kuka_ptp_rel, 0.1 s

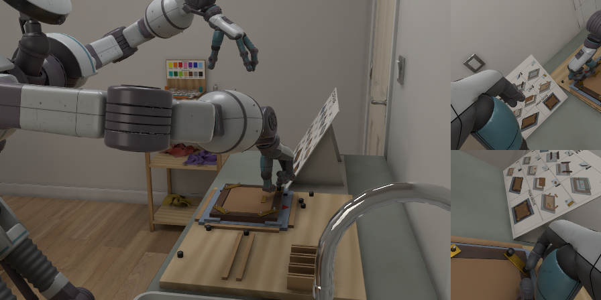R joints 120 20 -104 93 77 -41 21, 738 169 56, 1 0 -100, 51 86 0, 7, tips 24 38 133, 27 76 131, 9 55 93. L joints 83 95 -27 119 98 -75 14, 550 474 372, 1 0 -100, -97 25 0, 119, tips 21 14 152, 30 -130 154, 6 -130 154. Torso joints 418. Base. Camera 855 -1153 574, -19 94 -29, 98 19 -2

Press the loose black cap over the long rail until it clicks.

R: GRIP(9.5)
R: SET_index({index_x 0.1, index_y 1.6, index_z 1.9})
